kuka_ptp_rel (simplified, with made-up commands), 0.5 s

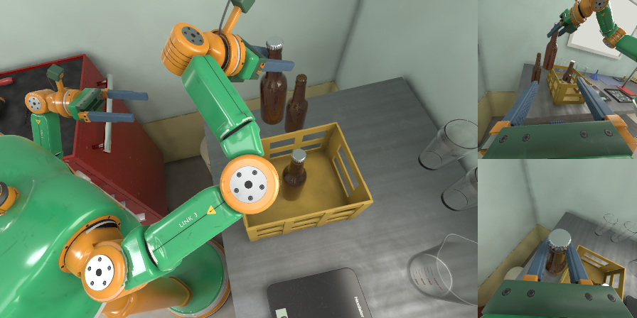R joints 106 34 -77 96 -128 98 72, 528 -181 1243, 76 -26 -59, -33 -95 -1, 31. L joints -7 15 30 139 -81 81 -21, 323 85 1159, 48 -88 -7, -82 -47 33, 80. Torso joints 891. Camera 164 -367 1623, 32 32 -89, 55 -83 -10

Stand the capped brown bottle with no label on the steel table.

R: PTP_REL {A1 -13.20, A2 -4.04, A3 -6.65, A4 -1.33, A5 -12.03, A6 -11.75, A7 6.54}
R: GRIP(0.0)
L: PTP_REL {A1 -0.11, A2 -0.02, A3 0.14, A4 0.09, A5 0.12, A6 0.03, A7 -0.03}
